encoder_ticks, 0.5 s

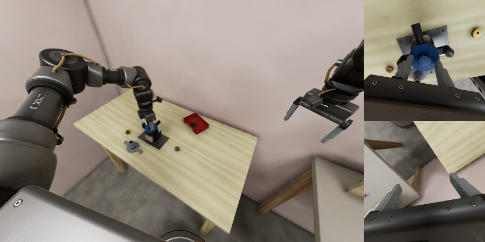R joints 130 26 -134 95 -63 33 -167, 558 -282 331, 0 0 -100, 64 77 0, 110. L joints 99 36 -122 82 -64 10 -85, 579 353 119, 0 0 -100, -66 -75 0, 50. Torso joints 800. Base. Camera 128 25 679, 68 21 -71, 30 -95 0
3531,2347,520,3129,1330,2426,144,110,3170,2460,663,2986,1315,2166,1082,50,800,0,0,2048

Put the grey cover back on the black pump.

3532,2346,520,3128,1329,2428,144,110,3201,2586,660,3125,1299,2114,1234,46,799,0,0,2048
